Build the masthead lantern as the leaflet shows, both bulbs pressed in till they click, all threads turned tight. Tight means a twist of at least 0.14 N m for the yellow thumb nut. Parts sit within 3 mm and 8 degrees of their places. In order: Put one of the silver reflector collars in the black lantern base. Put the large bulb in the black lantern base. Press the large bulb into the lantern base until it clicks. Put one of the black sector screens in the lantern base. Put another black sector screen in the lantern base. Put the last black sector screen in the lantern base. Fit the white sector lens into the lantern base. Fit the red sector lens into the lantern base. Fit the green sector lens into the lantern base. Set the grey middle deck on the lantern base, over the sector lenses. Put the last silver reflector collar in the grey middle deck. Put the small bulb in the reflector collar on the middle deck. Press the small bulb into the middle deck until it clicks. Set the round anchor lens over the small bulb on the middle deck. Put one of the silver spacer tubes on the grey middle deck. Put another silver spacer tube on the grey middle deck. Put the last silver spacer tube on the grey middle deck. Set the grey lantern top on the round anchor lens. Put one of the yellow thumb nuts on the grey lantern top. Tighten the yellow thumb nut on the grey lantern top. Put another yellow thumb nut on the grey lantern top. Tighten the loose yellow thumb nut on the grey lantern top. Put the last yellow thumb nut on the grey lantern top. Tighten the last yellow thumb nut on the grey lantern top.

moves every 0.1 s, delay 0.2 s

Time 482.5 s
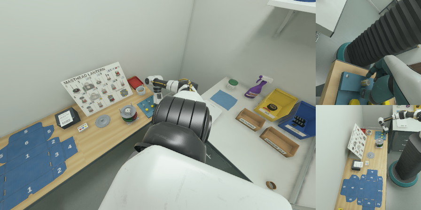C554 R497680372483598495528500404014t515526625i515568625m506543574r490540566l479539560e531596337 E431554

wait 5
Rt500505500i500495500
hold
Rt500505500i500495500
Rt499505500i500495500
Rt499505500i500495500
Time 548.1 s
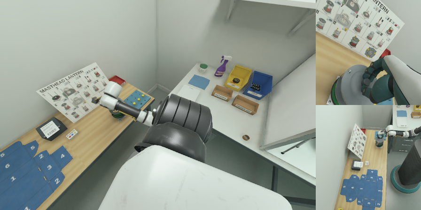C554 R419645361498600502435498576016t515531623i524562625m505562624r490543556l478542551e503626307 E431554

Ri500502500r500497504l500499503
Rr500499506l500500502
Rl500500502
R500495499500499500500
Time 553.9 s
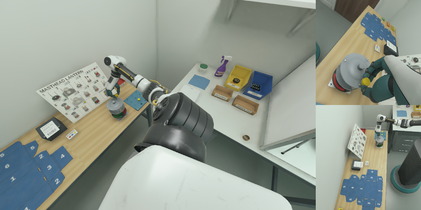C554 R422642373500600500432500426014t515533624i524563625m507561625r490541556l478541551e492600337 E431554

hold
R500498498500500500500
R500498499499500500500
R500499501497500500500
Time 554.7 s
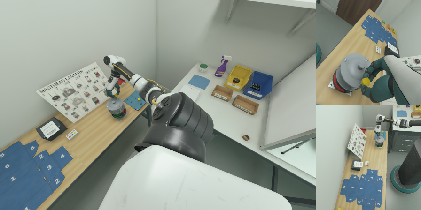C554 R421642373500600496434497425014t515533624i524563625m507561625r490543556l478542551e488598336 E431554

R501504498
R501504498
hold
hold
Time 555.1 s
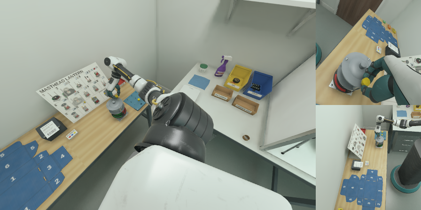C554 R421645373500600496434497425014t515533624i524563625m507561625r490543556l478542551e487599336 E431554

R501499499500503500500
R501499499500509499500t502523492i498488496m499489496r500500501
R501500500501524499500t504535483i497482493m499483492l500500501
R501500499501540498500t505537481i497480492m499481491
R502499498501548498500t504535483m498483492r499500500l501500500
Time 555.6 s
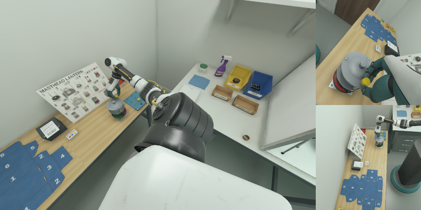C554 R421645373501600496430497429014t515533624i524563625m507561625r490543556l478542551e489599336 E431554

R502499498500548499500t504533485i496482493m496484493l500500499
R501499497500548499500t504528488i496486495m497486494r500500499
R500499498500547499500t503521492i497489496m501492496
R500500498500548498500t502515495i499491497m501496498
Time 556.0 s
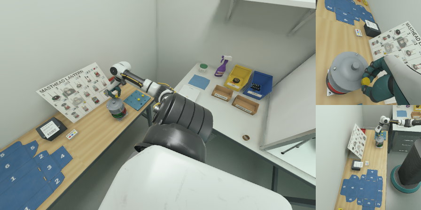C554 R422645373501600496402500479011t515534624i525562625m505558624r490543557l478542551e508604335 E431554

R499500497501551498500t501511497i499493498m501497499
R499499497501554498500t501509497i499494498m500498499
R499499498501557498500
R499500498500557498500t502511497i498493498m500497499
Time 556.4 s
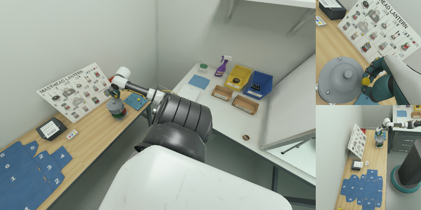C554 R422645373501600496410502543013t515533624i524563625m506559625r490543556l478541551e512611328 E431554

R499499498500557497500t503517495i498491498m500494498
R499499498500557497500t505526490i497487496m500490496
R498499499501558496500
R498499499501557497500t504522492i498489496m500493497
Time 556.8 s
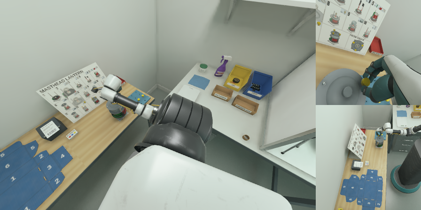C554 R422645373500600495464504593013t514532624i524562625m506559625r490543556l478541551e496622313 E431554

R498499499501557497500t504519493i498491497m500495498
R498499499500553497500t504516494i499492497m500496498
R499499499500536498500t504514496i499494498m500497499
R499499499500516499500t504512497m500497499
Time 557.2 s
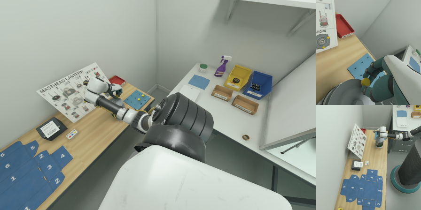C554 R422645373500600496540504592013t514532624i524561625m506558625r490543556l478541551e474618307 E431554

Rt505516495i498492497m500495498
Rt505517495
Rt505516495
R499498500501498500500t502508498i499496499m500498499
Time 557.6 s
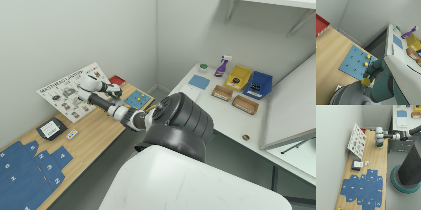C554 R422645373500600496567503574013t514533624i524562625m505559625r490543556l478541551e467613307 E431554

R500498500503495500500t499500500i500499500m500500501
R501498500504484501500t500498500i500502500m500502500
R502498500503466501500t500496500i500504500m500504500
R502498500501452501500i500503500
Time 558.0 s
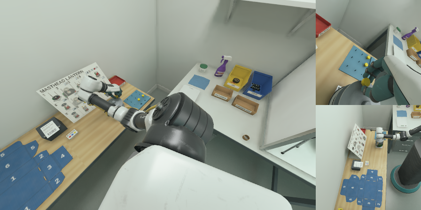C554 R422645373501600498565501576014t514532624i524562625m505560625r490543556l478541551e467614307 E431554

R502498499500447500500i501500500
R502497499500445500500i500498500
R501498499500445501500
R500498499500445501500m500502500r500499502l500500501
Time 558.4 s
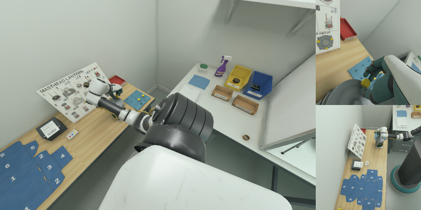C554 R422645373500600500514500599022t514528624i524565625m505563625r490543556l478541551e482622306 E431554

R499498499500446501500t501500500i500501500r500500503l501499503
R499498499500446501500m501502500r500499503
R499498499500446500500r500497504l501497503
R499498499499447500500i499501501r500497504l501498503
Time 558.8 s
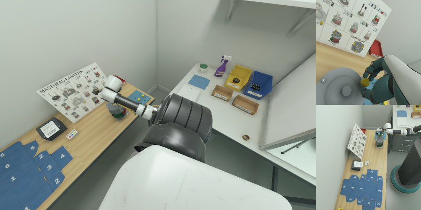C554 R422645374501600500443500582022t514528624i524564625m505565625r490542558l478541552e503621316 E431554

R499498500499449501500l501498503
R498497500499452501500r500500502l500500502
R498497499499453501500r500500502l500500502
R498497499499453500500r500500502
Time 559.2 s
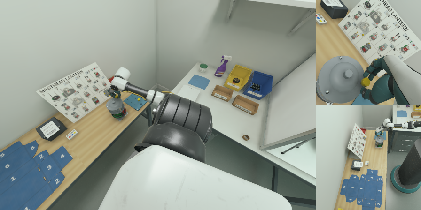C554 R421645373501600500403501524023t514528624i524566626m506566625r490539562l479538556e513609330 E431554

R499498499500451500500
R499498498500449500500r500501501l500501501
R500498498500449500500r500501501
R501498497500449500500r500501501l500501501
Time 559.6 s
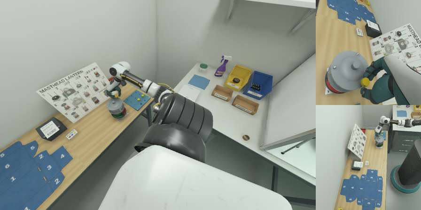C554 R421645373501600500408501460023t514528624i523566626m506566625r490539565l479538558e503604335 E431554

R501498496500462500500
R501497496500480500500
hold
R503498499
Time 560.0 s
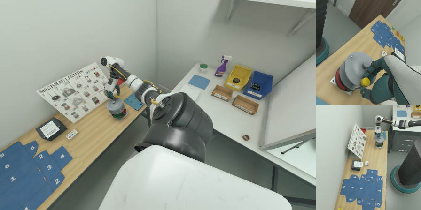C554 R421645373499600500451500413023t515528624i523566626m506566625r490540566l478539559e480597335 E431554

hold
hold
R500498499500504500500t501503500i500496500m500498500
R501498499500509500500t501505500i500495500m500495500
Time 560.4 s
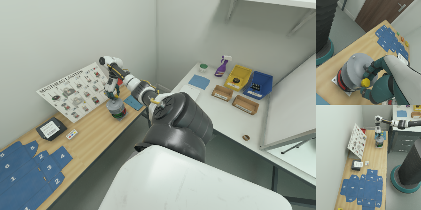C554 R421645373500600500456500410023t514528624i523566626m506566625r490540566l478539559e478596335 E431554

R503498498500523500500t500505500
R503498497501537500500t501513496i499493497m500495497r500500499l501500499
R503498497500546500500t503526489i498486494m499490494r500500497l501500497
R502498496500550500500t506533484i497482492m499486492
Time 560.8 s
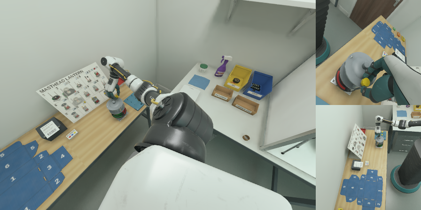C554 R422645373500600500443500418017t515530625i524563626m506562625r490540566l478539559e485599335 E431554

R500497496500551501500t508533484i497481493m499485493r500500497l500500497
R499497496500550501500t509536481i496479491m500482491r500500497
R498497496500548501500t509535482m500483492l500501498
R498497496500548501500t508532484i497481492m500485493r500500497l501501498
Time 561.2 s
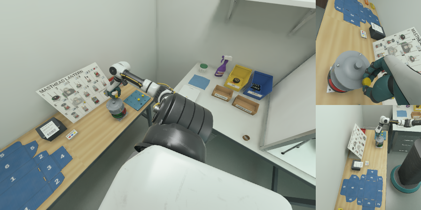C554 R422645372501600500405501469012t512534623i524562625m505561624r490540563l479539556e507604335 E431554

R498497497500550501500t508528487i499484494m499488495l501501498
R498497497500551501500t507525489i500486495m500491496r500501497l500501498
R497497498501554500500t507521492i499487496m500492497l500500498
R497497498501554500500t506519493i498488496l500501498
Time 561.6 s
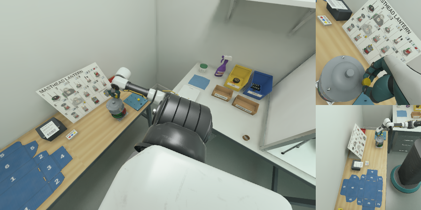C554 R421645372500600499406501534012t513534623i523562625m506561624r491540559l479540553e514611328 E431554

R497497499501555500500t506517494i497489496m500493497r499501499l500501499
R497497499500555500500t506516494i497490496m500494497r499501499
R497497500500555499500t505515495i498491497m500495498
R497497500501554499500t505518494i498489497m500494498r500501499
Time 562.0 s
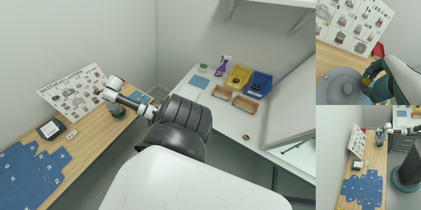C554 R421645373499600500454500589013t514533624i524562625m506561624r490541557l479542551e499622313 E431554

R498497500501555499500t506527489i498485495m500491496
R499497500501555499500t507529487i498484494m500490495
R500497500500550499500t507530487i497483493m500488495
R500496500501532499500t507528489i497484494m500489496
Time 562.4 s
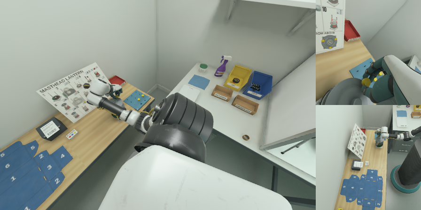C554 R421645373500600500526501597013t514533624i524561625m506560624r490542556l478542551e478621305 E431554

Rt507527489m500490496
Rt506524491i497486495m500492496
Rt506520493i497489496m500494497
R501498499t505514496i498491497m500497499
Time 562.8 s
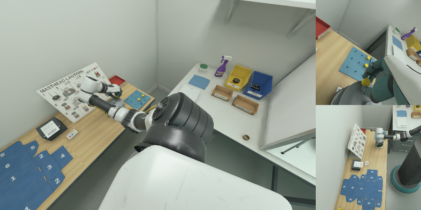C554 R422645373500600500567500574012t514533624i524560625m506560624r490543556l478542551e468614306 E431554

Ri499492497
hold
R500498499
hold
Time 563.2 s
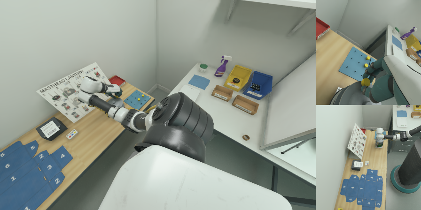C554 R422645373500600500567500574014t515532624i524561625m506560625r490543556l478542551e467614306 E431554

R500498499500499500500t502508498i499495499m500498499
R500497500500496500500t500501500i500499500m500499500
R501497500500486500500t500498500i500502500m500502500
R502498499500468500500t500496500i500504500m500504500
R502498499500453500500
R503498499500446500500t500499500i500502500
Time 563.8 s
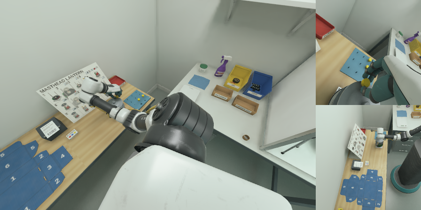C554 R422645373500600500557500582018t515529624i525562625m506561625r490543556l478542551e469616306 E431554

R502497499500446500500r500499501l500499501
R500498499500446500500m500501500r500497503l500500503
R499498500500446501500i499501500r500498506l500499504
R499498500500446501500l501497504
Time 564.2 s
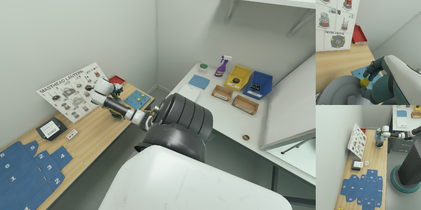C554 R422645373501600500488500599022t515528624i525565625m506564625r490542557l478541552e487623307 E431554

R499498499500446500500m500501501r500500503l501498504
R499499499499446500500r500500502l500499504
R499499499499447501500r500500502
R499498500499449501500r500500502l500500502
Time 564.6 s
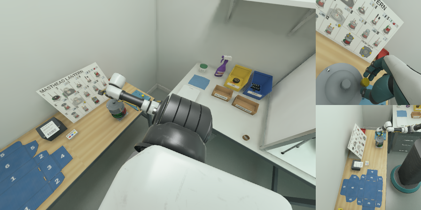C554 R422645373501600501424500565023t515528624i524566626m506566625r490540563l479539557e507619319 E431554

R499498500499453501500r500500502
R499498500499454500500r500500502
R499498500499453500500
R498497499499452500500
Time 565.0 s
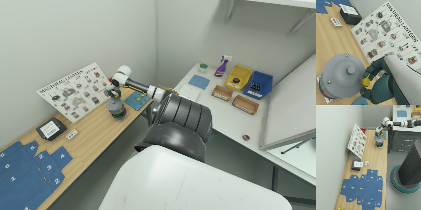C554 R421645373501600500400501502023t515528624i524566626m506566626r490540565l478539560e513608332 E431554

R498498499500449500500
R499498498500447500500
R501498497500447500500
R502497496500460500500
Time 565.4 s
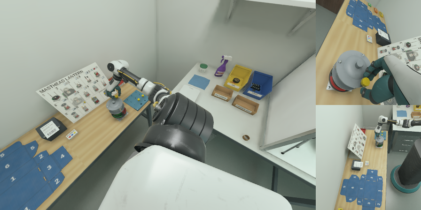C554 R421645373501600500420501439023t515528624i524566626m506566626r490540566l478539560e498603336 E431554

R502497496500480500500
hold
hold
hold
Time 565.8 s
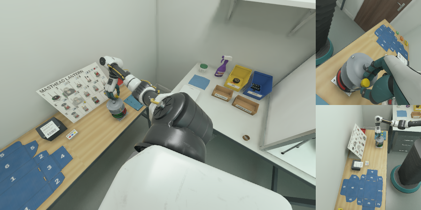C554 R422645373500600500455500411023t515528624i524566626m506566626r490540566l478539560e480597335 E431554

hold
R499498499500500500500
R500498498
hold
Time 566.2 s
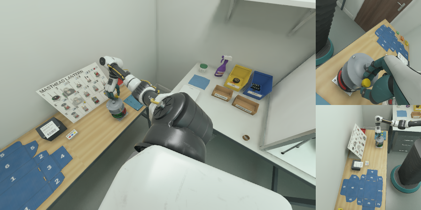C554 R421645373500600500454500411023t515528624i524566626m506566626r490540566l478539560e479596335 E431554

hold
hold
hold
R500498498500503500500t500503500i500497500m500497500
R500498498500508500500t501506499i500497499m500497499
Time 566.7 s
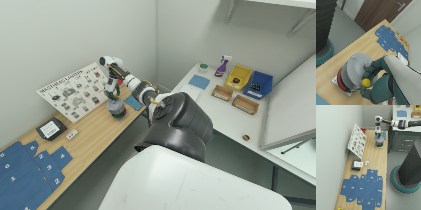C554 R421645373500600500455500411023t515528624i524566626m506566626r490540566l478539560e479596335 E431554

R502498498501524500500t502523492i499488496m500489495r500501498l501500498
R503499497501540500500t505540480i497480492m499481490r500500497l501500497
R503498496500549500500t508549468i496475488m499477487r500500497
R502497495499550501500t509547470r500500497l501500497
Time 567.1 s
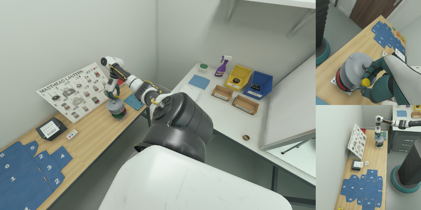C554 R422645373500600500442501418015t515532624i524562624m506561624r490540566l479539559e485599335 E431554

R500497495500550501500i496475488m500477487r500500497
R499497495500550501500t511544472i496476489m500478488r500500497l500500498
R498497495500549501500t511540477i496478491m500480490r500500497l500500498
R498497496500550501500t511535482i498482493m500483492l500500498
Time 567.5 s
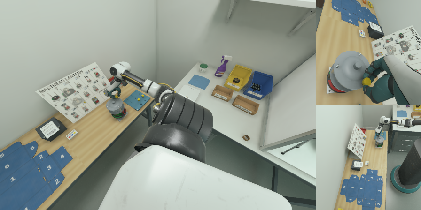C554 R422645372501600500404501472011t511535623i524561624m505560623r490540561l479539556e508604334 E431554

R498497496500552500500t510530486i500485494m498485493r500501497l500501498
R498497496500554500500t508524491i500489496m497489495l500501498
R497498496501557500500t507516495i498493498m498492497
R497498497501559500500t507512496i498494498m500494498r499501499l500501499
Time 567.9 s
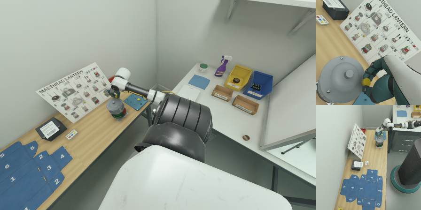C554 R421645372500600500408500539012t513534623i524561624m507561624r490540558l479539553e513612327 E431554

R497498498500560500500t506514496i498493498
R497498499500561500500t506518494i498490497m500491497r500502499l500501499
R497498500500562499500t506527489i498486495m500487494
R498498499500561499500t507530486i498485494m500487493
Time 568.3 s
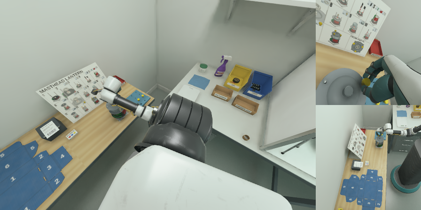C554 R421645372500600499462500593014t515533624i523562625m505561625r490541557l478541551e496623311 E431554

R499498499501561499500t506531487i498484494m500486494
R500497499501553499500t506530487m500487494
R500497499501532499500t506529488i497485495
Rt505525490i497487496m499489495
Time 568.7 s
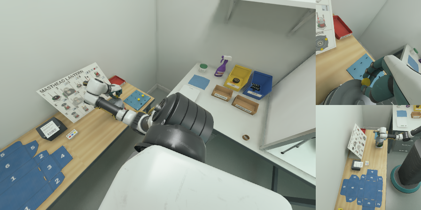C554 R421645373499600499544501590012t515533624i524561625m506560624r490543556l478541551e474619305 E431554

Rt505521492i497489496m499491496
Rt504517494i498491497m500493497
Rt503513496i499493498m500495498
R500498499500498500500t501506498i500497499m500498499
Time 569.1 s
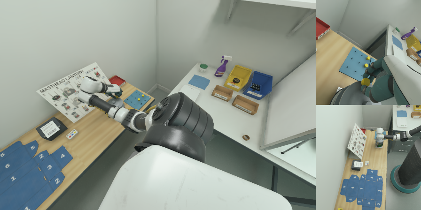C554 R422645373500600500567500574013t516533624i524561625m505560624r490543556l478541551e468615306 E431554

R500498499500494500500t499500500i500501500m500501500
R501498499500478500500t500498500i500503500m500503500
R502498499500461500500t500497500i500504500m500504500
R503498499500450500500
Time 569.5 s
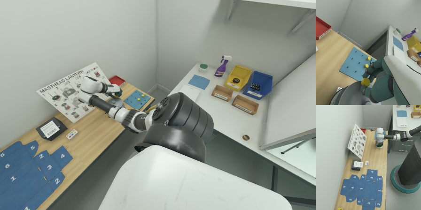C554 R422645373500600500564500577015t516531624i524562625m505561625r490543556l478541551e468615306 E431554

R503498499500446500500i500501500m500501500
R502498499500445500500t500499500r500499502l500499501
R500498499500445500500r500500503l500500502
R499498500500446500500t499499500m500501500r500499504l500499503
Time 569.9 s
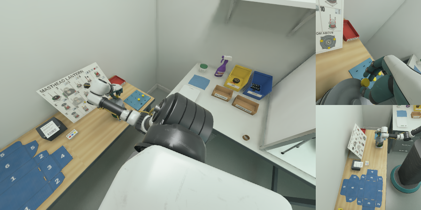C554 R422645373500600500509500600022t516528624i524566625m505564625r490543556l478541551e484622306 E431554

R499498500500446500500t499500500r500499504l501498504
R499499499500445501500m501501501r499500504l501499505
R499499499499446501500r499501503
R499498499499448501500r500500502l500500503
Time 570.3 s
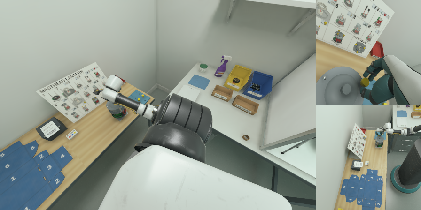C554 R422645373501600500439500579023t515528624i524566625m505565625r491541560l478540554e504620317 E431554

R499498499499452500500r500500502
R499498500499453500500
R499498500499453500500r500499501l500500501
R498497500499452501500r500499501
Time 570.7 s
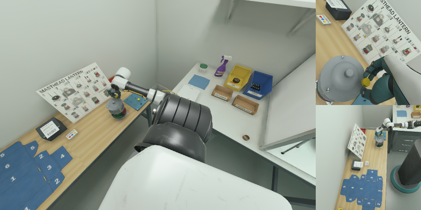C554 R421645373501600501402500519023t515528624i524566625m506565626r490542564l478539558e513609330 E431554

R498498499499451501500
R499498498500449500500r500499501
R500498497500447500500
R501498496500451500500
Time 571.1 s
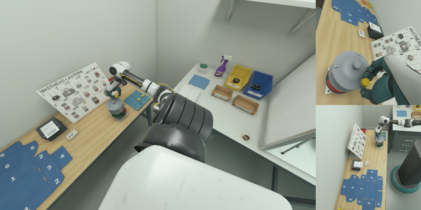C554 R421645373500600500410500456023t515528624i524565625m506565626r490541565l478539559e502603336 E431554

R501497496500468500500
R502497497m500501500
hold
hold
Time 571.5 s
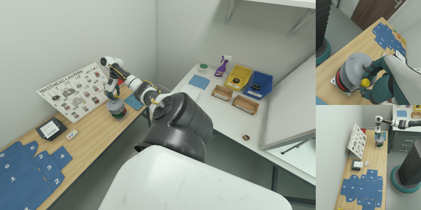C554 R421645372499600500453499412023t515527624i524565625m506565626r490540566l478539559e480597335 E431554

hold
hold
R500498498500503500500t500505500i500495500m500494500
R500498498500508500500
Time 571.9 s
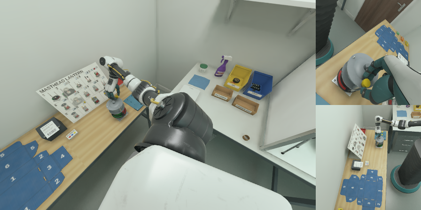C554 R421645373500600500455500411023t515528624i524565625m506566626r490540566l478539559e479597335 E431554

R502499499500524500500t500504499i500498499m500498499
R503499498500539500500t502520493i498493497m499493496r500500498l501500498
R503498496500548500500t504532486i497487494m499488493r500500497
R501498496500550500500t507541477i497479491m499481489r500500497l501501497
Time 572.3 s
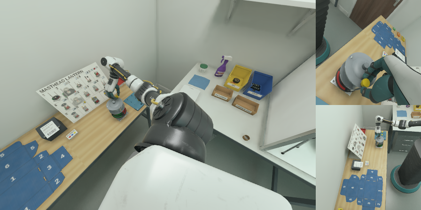C554 R421645373500600500443500418017t515529625i524562625m506561625r490540566l478539559e485599335 E431554

R500497495500551500500t509545471i497476488m499477486r500500497
R499497495500550501500t510546471i496475489m498475486r500500497l501500498
R499497496500550501500t511543474i496477490m497475487r500500497l500500498
R498497497501550501500t512540478i498479491m499478489r500500497l500500498
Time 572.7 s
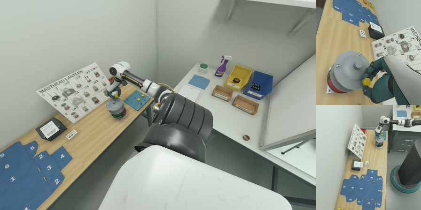C554 R422645372501600500404501471012t511534623i524560624m508562624r490540562l479540556e507604334 E431554

R498497498501550500500t511534483i500482493m500482492l500500498
R499497498501552500500t509528488i502485495m500486494r500501497l500501498
R498498498500554500500t507523492i502488496m500489495l500501498
R498498498501555500500t506517494i500491497m499491496l500501498
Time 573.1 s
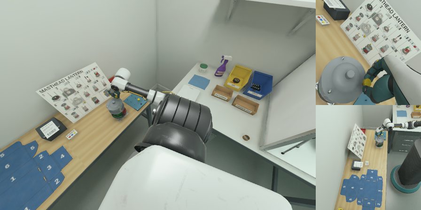C554 R421645372500600500407501538013t513533623i520561625m506561625r490540559l479540554e513612327 E431554

R498498498501554500500t505513496i499493498m499493497r500501499
R498498499501554499500t505512497l500501499
R498498499500555499500t504514496m500492496r499501499
R498498499500555499500t505520493i498489496m500489495r499502499
